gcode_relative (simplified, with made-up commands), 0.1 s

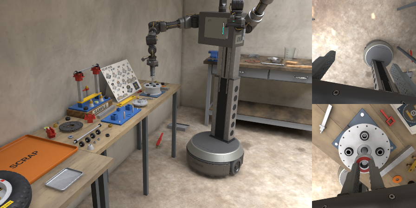R 537 -333 178, 0 0 -100, -17 -99 0, 19. L 449 374 541, 0 0 -100, 0 -100 0, 110. Base. Camera 2147 1389 785, -65 -68 -35, -72 69 0

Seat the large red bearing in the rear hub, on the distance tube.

T1 G91 G1 X-0.3 Y-0.3 Z-4.9
